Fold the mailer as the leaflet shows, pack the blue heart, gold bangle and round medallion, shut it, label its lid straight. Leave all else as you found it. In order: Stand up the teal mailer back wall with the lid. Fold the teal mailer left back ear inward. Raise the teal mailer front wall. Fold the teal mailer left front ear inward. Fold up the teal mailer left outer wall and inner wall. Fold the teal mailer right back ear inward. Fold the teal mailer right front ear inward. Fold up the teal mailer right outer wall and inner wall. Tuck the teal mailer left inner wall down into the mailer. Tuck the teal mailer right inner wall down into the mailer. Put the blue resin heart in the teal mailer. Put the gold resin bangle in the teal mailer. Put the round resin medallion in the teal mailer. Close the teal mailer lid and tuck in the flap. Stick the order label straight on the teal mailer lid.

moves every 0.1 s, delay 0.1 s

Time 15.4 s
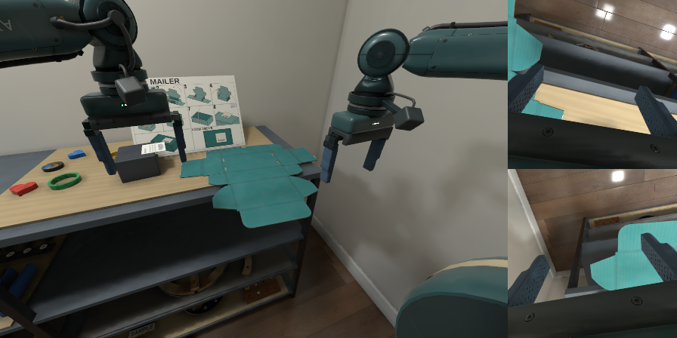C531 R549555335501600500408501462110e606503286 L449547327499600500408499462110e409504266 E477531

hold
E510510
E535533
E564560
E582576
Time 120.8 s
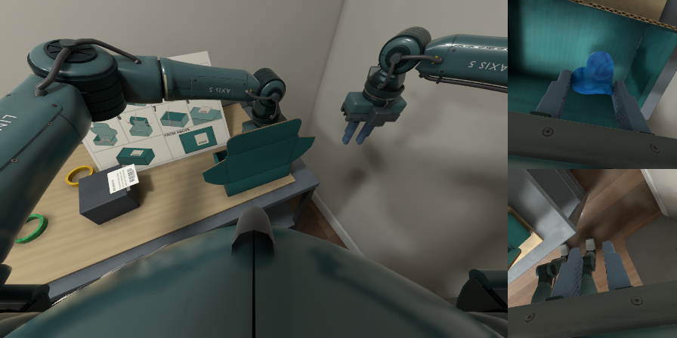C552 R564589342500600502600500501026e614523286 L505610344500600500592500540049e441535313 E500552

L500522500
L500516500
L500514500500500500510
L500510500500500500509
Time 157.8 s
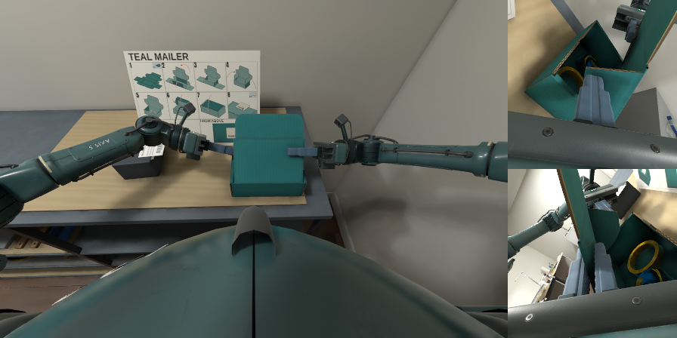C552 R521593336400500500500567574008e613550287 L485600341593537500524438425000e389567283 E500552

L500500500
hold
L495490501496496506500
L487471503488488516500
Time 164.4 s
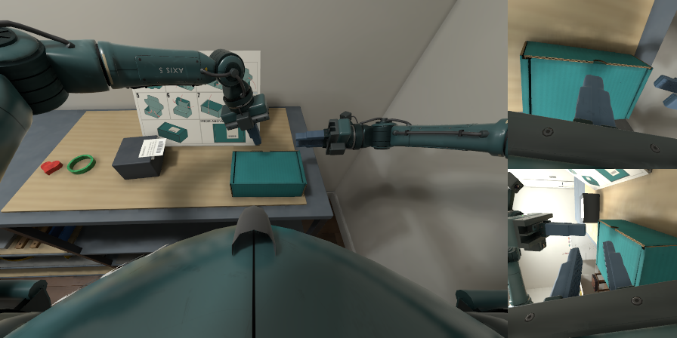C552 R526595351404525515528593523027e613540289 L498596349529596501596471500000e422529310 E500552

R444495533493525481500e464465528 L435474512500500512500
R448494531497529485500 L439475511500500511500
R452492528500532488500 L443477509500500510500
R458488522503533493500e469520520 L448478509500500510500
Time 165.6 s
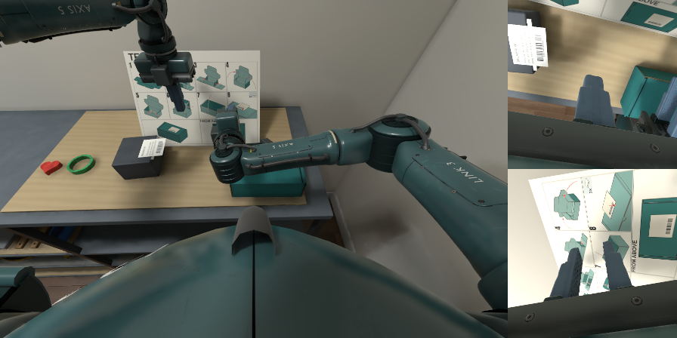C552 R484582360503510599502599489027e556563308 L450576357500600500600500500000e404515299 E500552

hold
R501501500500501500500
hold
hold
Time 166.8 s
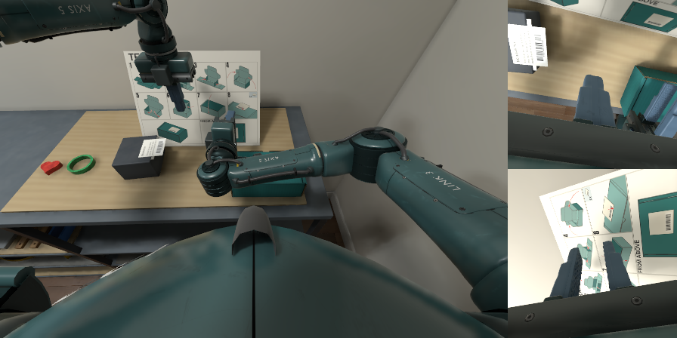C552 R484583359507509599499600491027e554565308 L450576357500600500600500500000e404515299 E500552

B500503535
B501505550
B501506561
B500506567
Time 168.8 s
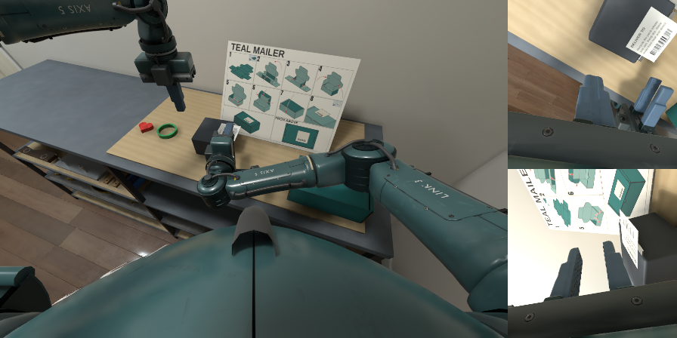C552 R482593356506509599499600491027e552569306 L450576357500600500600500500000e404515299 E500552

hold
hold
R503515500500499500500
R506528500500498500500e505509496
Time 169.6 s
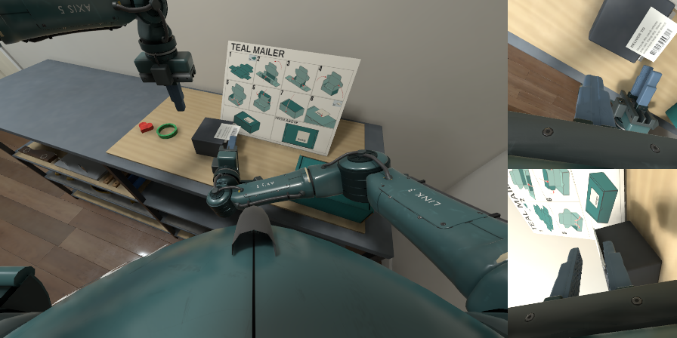C552 R483605359504508600500600492027e551575303 L450576357500600500600500500000e404515299 E500552

R501502519
R501501518499500500473
R500501511
hold
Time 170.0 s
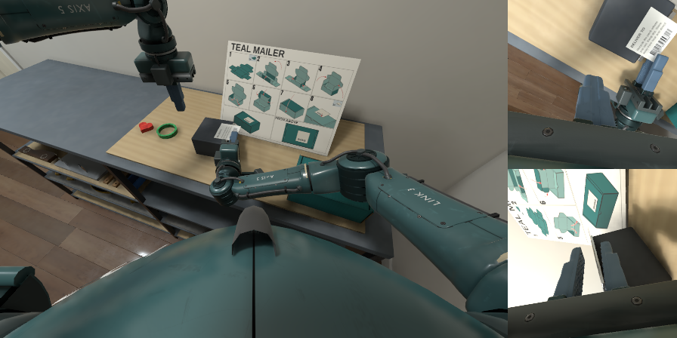C552 R483606366504509600500600491017e551574303 L450576357500600500600500500000e404515299 E500552

hold
hold
hold
hold
hold
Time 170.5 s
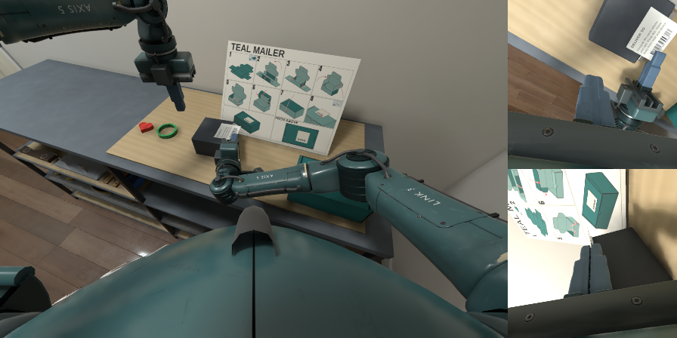C552 R483606366504509599500600491000e551574303 L450576357500600500600500500000e404515299 E500552

R502498499
R511492497501500500500
R522484494501498500500e528489506
R529477492496488499500e554475509
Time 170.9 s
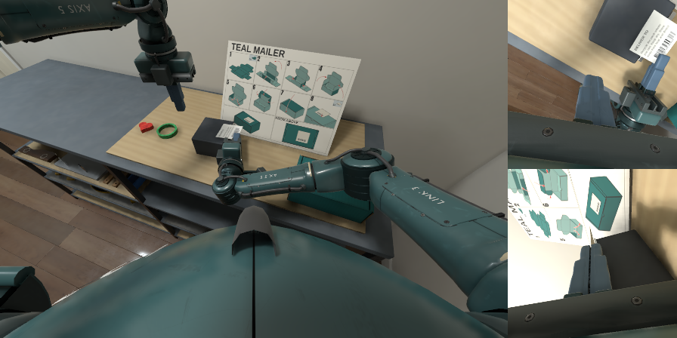C552 R486604365504508600500600492000e553573304 L450576357500600500600500500000e404515299 E500552

R532473489490478499500e575462506
R529477487487471497500e583454497
R523483486485466496500e578450486
R519487485486463495500e570449477
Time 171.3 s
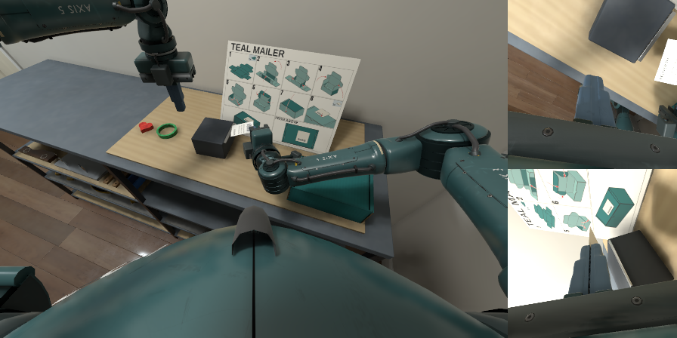C552 R499594361472523593508597478000e581559306 L450576357500600500600500500000e403515299 E500552

R519487485490463497500e560457470
R519488485495464499500e548470468
R519488486498464500500
R518489487501465503500
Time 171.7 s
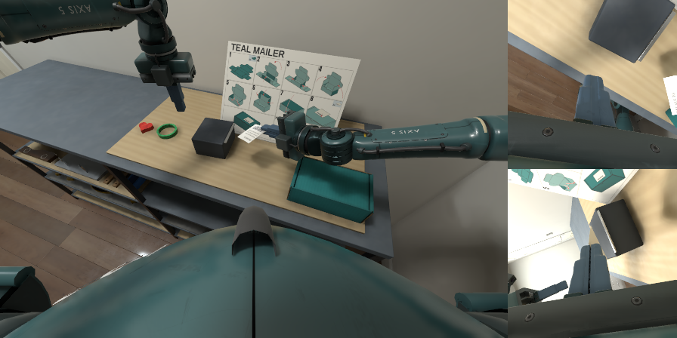C552 R507589355431535563526594475000e607541294 L450576357500600500600500500000e403515299 E500552

R518488488503466508500
R520491487504466511500e510537481
R520490487505466515500e497531495
R518489487504467519500
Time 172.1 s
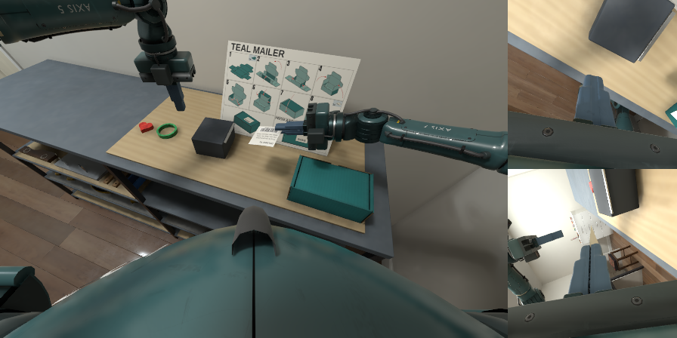C552 R515585349406524523523597492000e615550284 L450576357500600500600500500000e403515299 E500552

R518489487503467521500
R513491490502476516500
R505496494
R500499497
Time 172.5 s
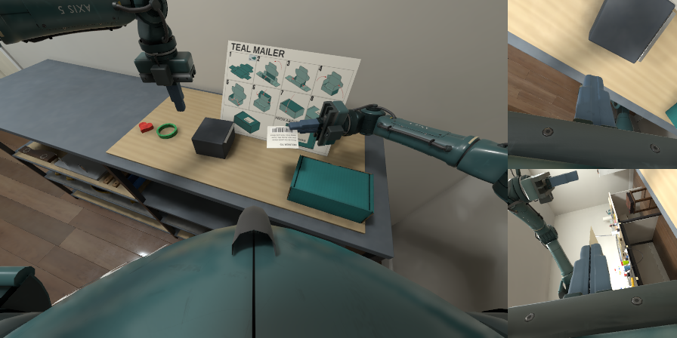C552 R522581345401500485500600501000e608559288 L450576357500600500600500500000e403515299 E500552

R500500499500499500500
hold
R499500500
hold
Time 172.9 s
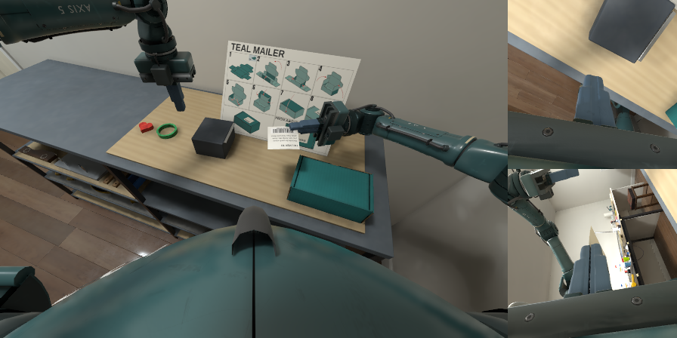C552 R522581345401500484500600500000e607559289 L450576357500600500600500500000e404515299 E500552

B500499494
B500498480
B499497463
B499496448
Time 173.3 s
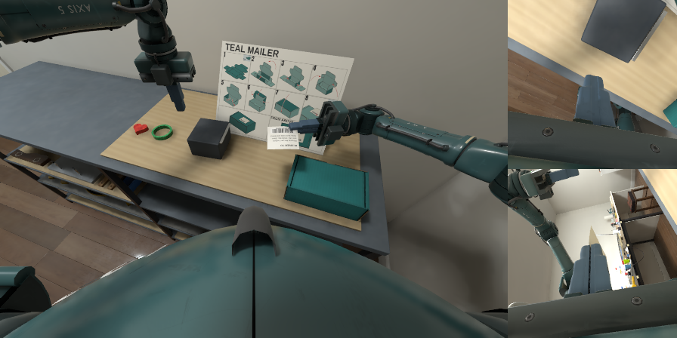C552 R521581345401500484500600500000e607559291 L450576357500600500600500500000e403515298 E500552

B498494438
B498494434
B498494435
B499495443
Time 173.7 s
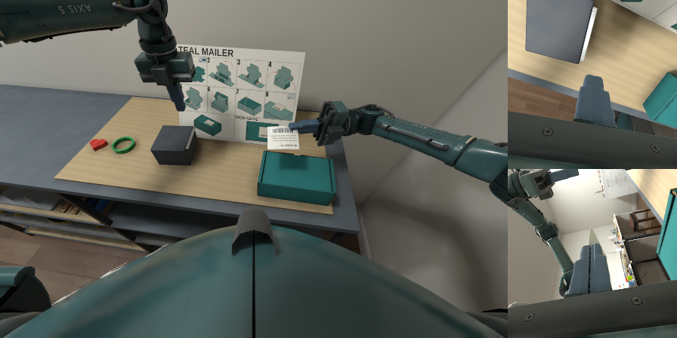C552 R521581345401500484500600500000e605559292 L450576357500600500600500500000e401515297 E500552

B499496455
B500497472
B500499488
hold
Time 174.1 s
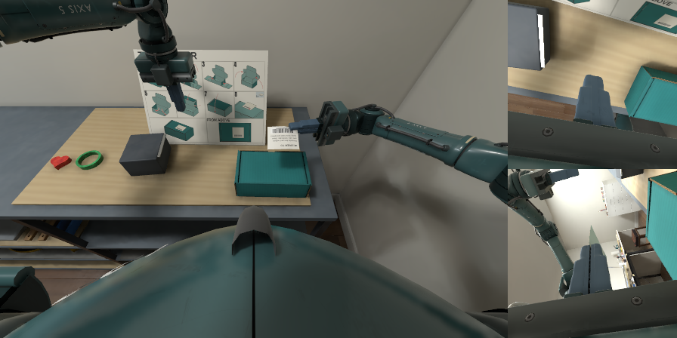C552 R521581345401500484500600500000e607559289 L450576357500600500600500500000e403515299 E500552

hold
hold
hold
hold
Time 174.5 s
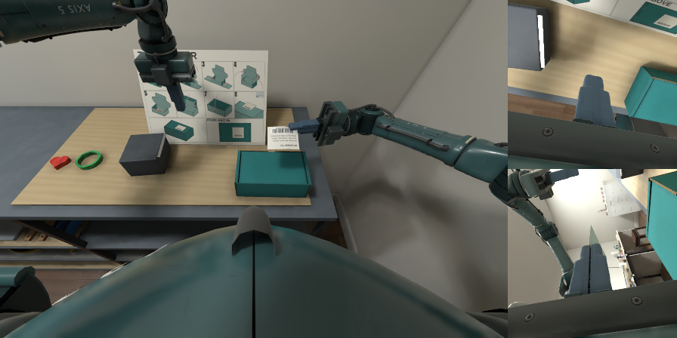C552 R521581345401500484500600500000e607559289 L450576357500600500600500500000e404515299 E500552

hold
R500519497 L522510488500500496532
R500539494500501500500 L546519476500501492500
R501547492 L556523471500501491500
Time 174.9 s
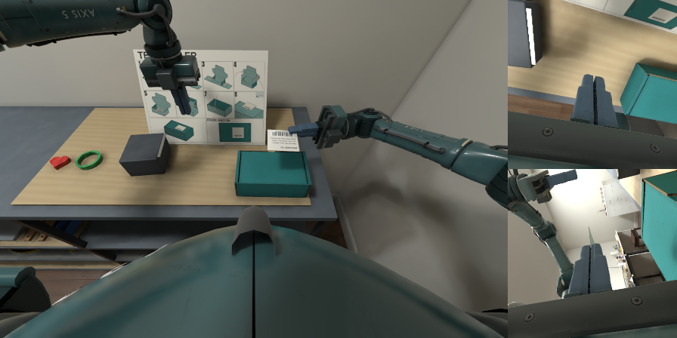C552 R522587344401500484500600500000e607561289 L456579354504600500600496500006e404516300 E500552

R501541493499501500500 L556523471500501491500
R500526496 L555523471500501490500
L554523471500501490500
R500501500 L554523471500501490500e517509510
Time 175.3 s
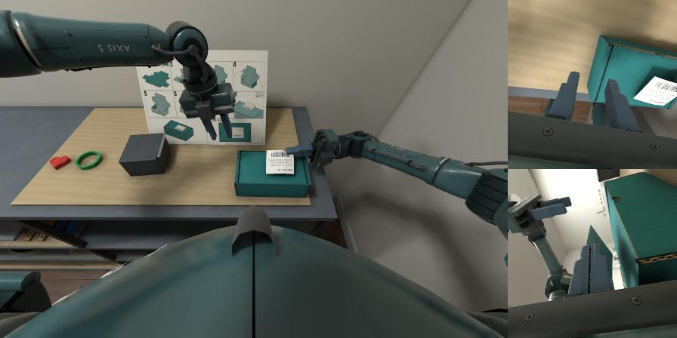C552 R522601341401500485500600499000e604568288 L480589341518598500598482499032e407520303 E500552

L551522472500501491500
L532514482
L512505494500500498500
hold
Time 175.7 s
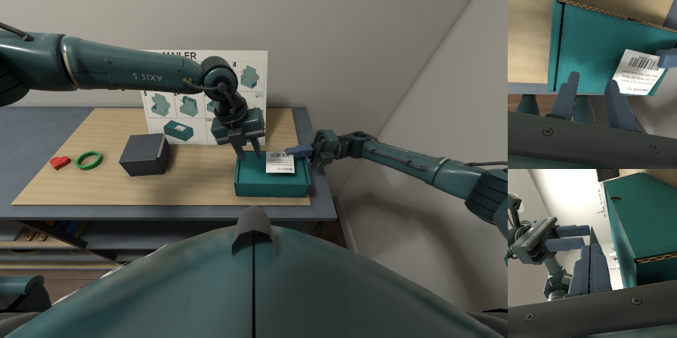C552 R521601341401500485500600500000e604569288 L497596332527596499596473498032e414524307 E500552

L499499501
hold
hold
hold
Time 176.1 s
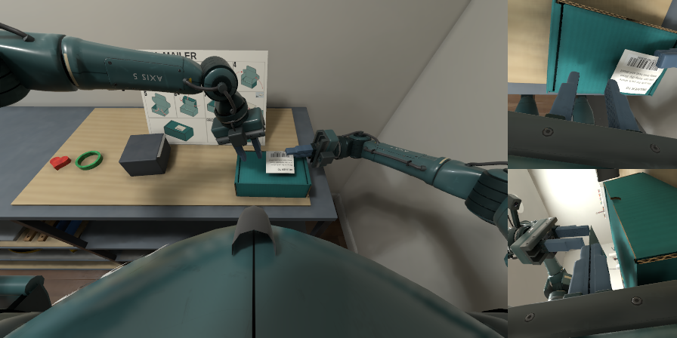C552 R522601341401500485500600500000e604569288 L497596332527596499596473498032e414524307 E500552

L499499501
hold
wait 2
R499503500508499500500 L519508493500500508500
R499505501516498499500 L538515486500500515500
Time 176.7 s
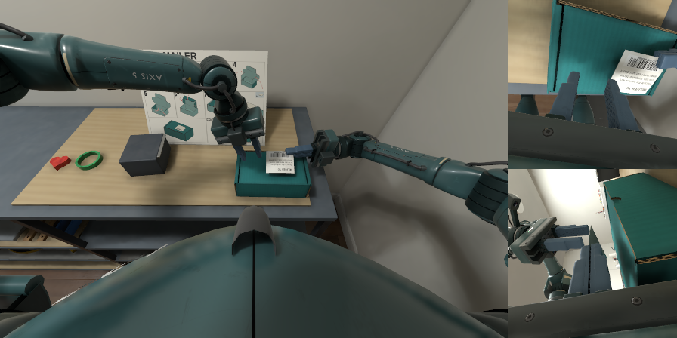C552 R522601341401500485500600500000e604569288 L497596332527596499596473498032e414524307 E500552

R499507501519498499500 L548518483500500519500
R499506501518498500500 L544517484501500518500
R498504500511499500500 L527517489501500511500
L509516496
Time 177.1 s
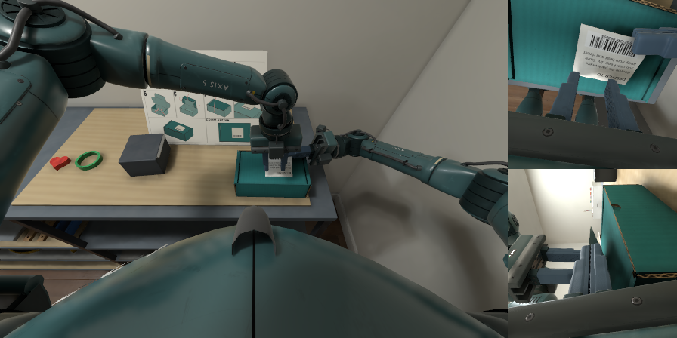C552 R521603342402505482500597524000e602570288 L514602327503600500600497498032e443523312 E500552

L500514501
L499512501
L500508500
R501498501500500500514
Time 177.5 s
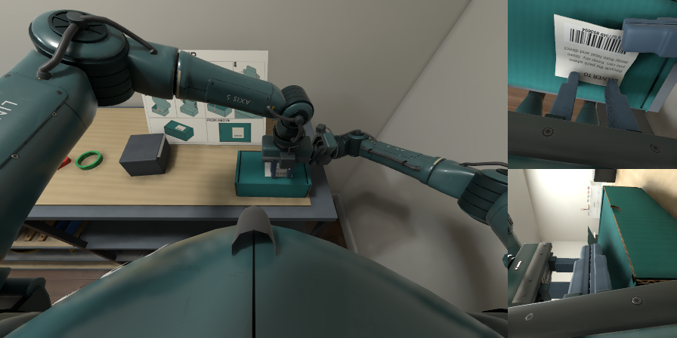C552 R521604341402506482501596527000e602570288 L516608326500600501600500498032e448526312 E500552

R501497501
R501498502
R501498506
R501497513
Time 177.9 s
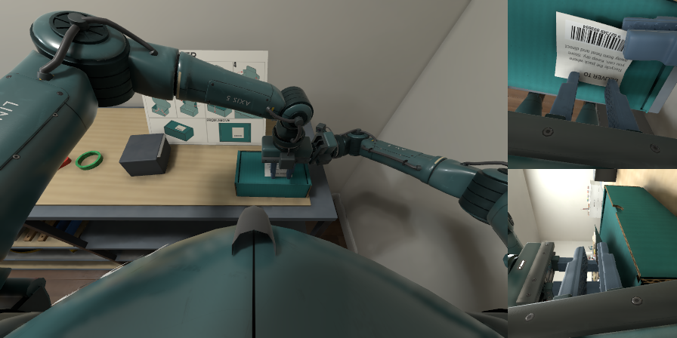C552 R521603342402506482501596527014e602569289 L516608326500600501600500498032e448526312 E500552

R500496517
R504495517500500500526 L500502499
R525488507e508489500 L500494501
R546480492e530482485 L500486504
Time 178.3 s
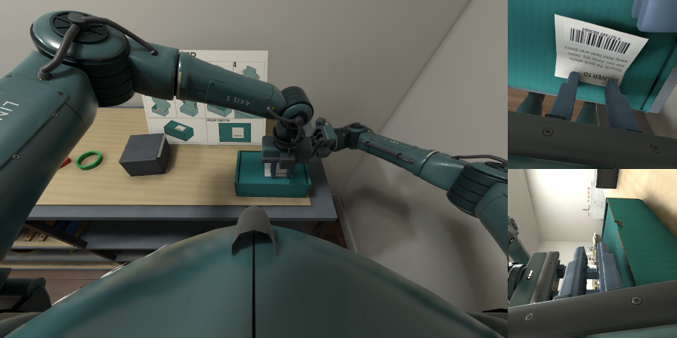C552 R522601348402506482501596527015e598569292 L516608326500600501600500498032e448526312 E500552

R550472475 L500487512
R540471466 L500497517
R523480476 L500509514
L500517507
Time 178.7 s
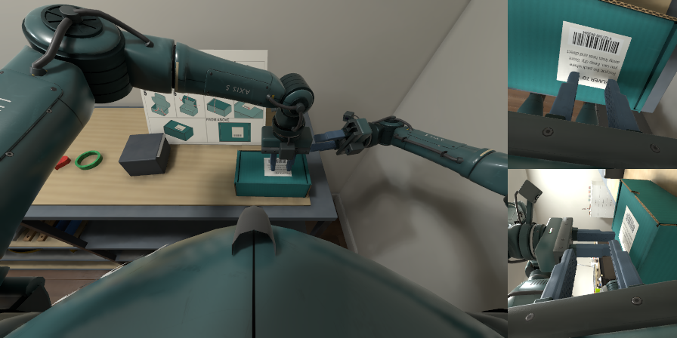C552 R540590340402506483501596528040e614560282 L516604331500600500600500498032e448525312 E500552

L500513502
R499501500 L500503501
L500494505
L500487511
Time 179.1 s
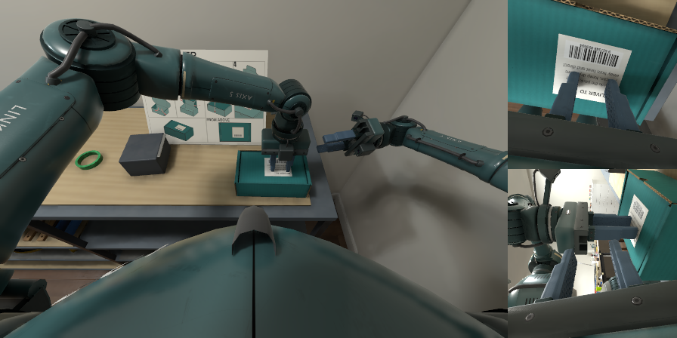C552 R542589337402506482501596527040e616559280 L516608332500600500600500498032e449528312 E500552

L500491516
L500501518
L500510512
R500500500 L500513505
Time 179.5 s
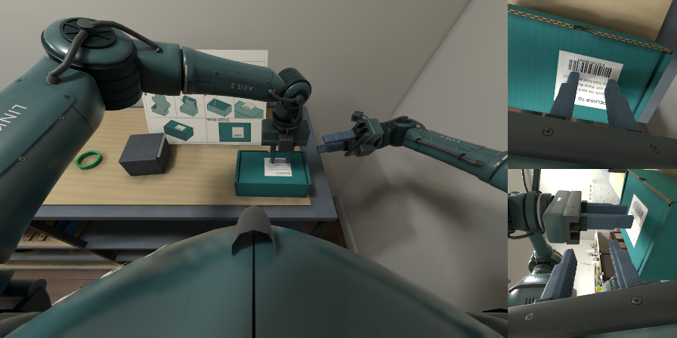C552 R542589337402506482501596527040e616559280 L516605338500600500600500498032e450528312 E500552

L501508501500500500500
L500500500
L500488500
L497474499500500500508
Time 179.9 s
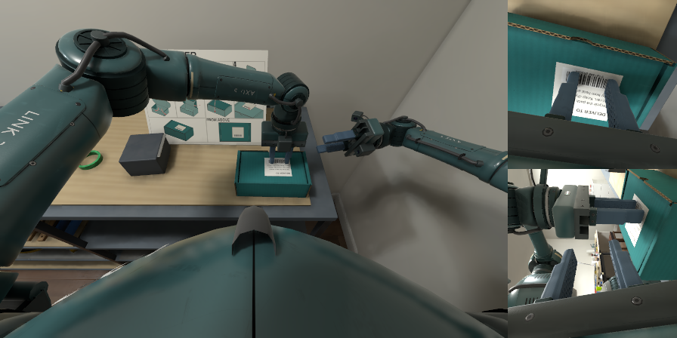C552 R542589337402506482501596527040e616559280 L516608340500600500600500498032e451530312 E500552

L482464498
L465463497
L453469496e453474495
L448478494e449478491
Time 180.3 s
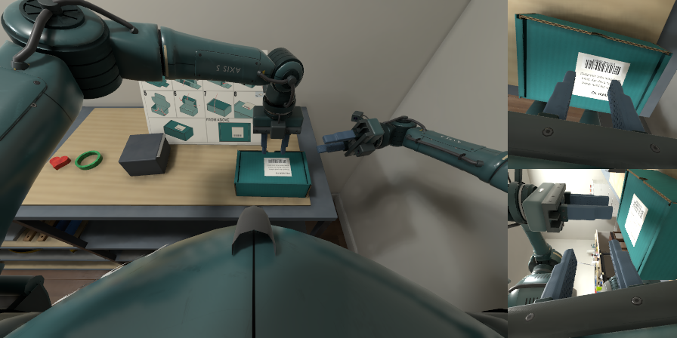C552 R542589337402506482501596527040e616559280 L509595339500600500600500498040e442522311 E500552

L445484493
L448487493
L467492495
L488498498
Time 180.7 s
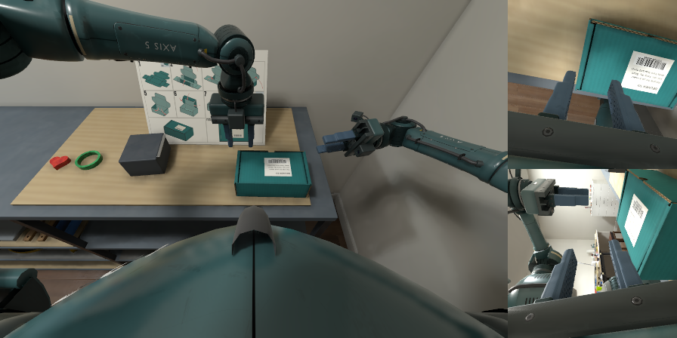C552 R542589337402506482501596527040e616559280 L485587336501600500600499498040e418514306 E500552

hold
hold
hold
hold
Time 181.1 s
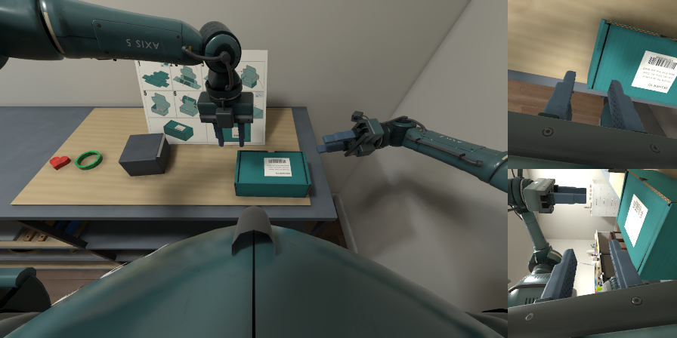C552 R542589337402506482501596527040e616559279 L484587335500600500600500498040e418514305 E500552

hold
R500500500
hold
hold
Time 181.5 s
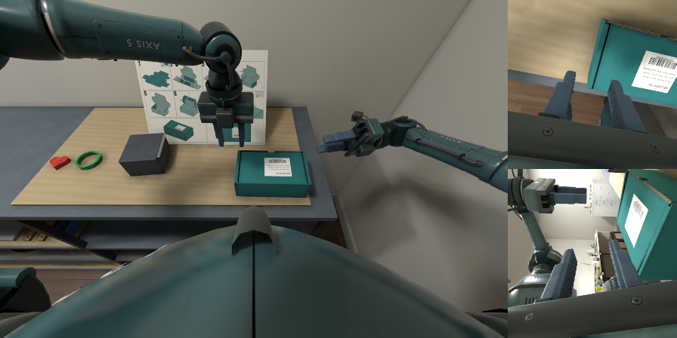C552 R542589337402506482501596527040e616559279 L484587335500600500600500498040e418514306 E500552

hold
hold
hold
hold
